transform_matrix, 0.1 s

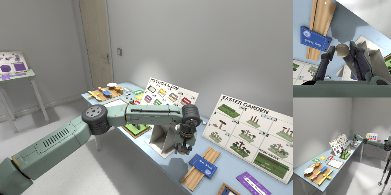R 883 -184 900, 20 11 -97, -47 88 1, 42. Base. Camera 414 -411 1439, 61 64 -46, 73 -68 2
matrix: -0.860 -0.472 0.196 0.883 -0.459 0.882 0.111 -0.184 -0.225 0.006 -0.974 0.900; gripper: 0.042
base: 0.000 0.000 0.000

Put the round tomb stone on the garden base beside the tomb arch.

matrix: -0.926 -0.303 0.223 0.879 -0.290 0.953 0.090 -0.185 -0.240 0.018 -0.971 0.901; gripper: 0.033
